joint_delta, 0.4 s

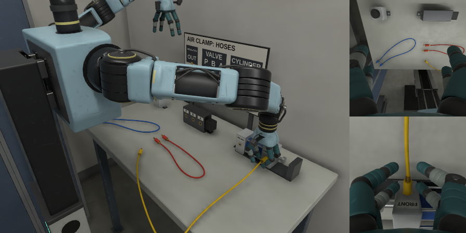R joints 85 50 -117 73 97 -61 -71, 519 -357 58, -2 0 -100, -4 100 0, 25, tips 18 -21 131, 19 21 131, -19 21 131, -19 -21 131. L joints 106 31 -75 70 -85 116 -49, 535 195 446, 0 0 -100, 0 -100 0, 112, tips 19 66 131, 19 -66 131, -19 -66 131, -19 66 131. Torso joints 831. Base. Camera -168 -715 645, 55 68 -48, 77 -64 -3

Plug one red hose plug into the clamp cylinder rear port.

R580528489690446454503499t500500500i500500500m500500501r500500500 L498501500501500499500500 T501 B500500500
